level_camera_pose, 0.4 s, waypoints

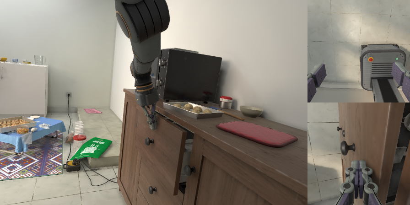R 24 224 761, 31 94 14, 86 -34 38, 0. L -695 133 378, 0 100 0, 89 0 46, 106. Camera 944, 2 17 98, 99 -12 0
R506556440531594514586466538000 L326533345500600500589500546106

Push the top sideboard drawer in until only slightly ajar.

R494553435530594513586467539040
